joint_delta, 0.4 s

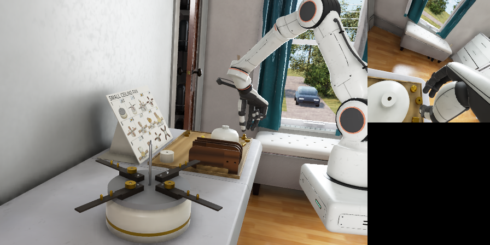R joints 54 29 98 -62 63 86, 318 -566 84, 0 2 -100, -64 -77 -2, 31, tips 21 40 177, 34 92 178, 9 93 178, -14 57 94, -30 55 85. Torso joints 417. Base. Camera 479 927 432, 9 -97 -23, -99 -10 5

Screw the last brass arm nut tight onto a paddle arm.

R498505505489490520499t500501500m500499500r500500499l500500500 B500500500
